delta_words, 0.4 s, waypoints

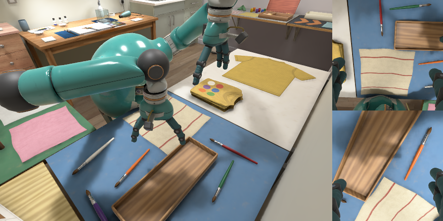R -27 408 375, 1 100 0, -99 1 16, 126, tips 0 -74 146, 12 73 147, -12 73 147. L 136 261 517, 0 100 0, -69 0 -72, 126, tips 0 74 146, 12 -73 147, -12 -73 147. Base. Camera 576, -1 63 78, 100 1 0

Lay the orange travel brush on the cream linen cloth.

R left 8 down 9 away 1 cw 2 close 29t500516500i500480500m500480500 L right 13 down 26 near 6 ccw 1 close 29t500484500i500520500m500520500 B500500500
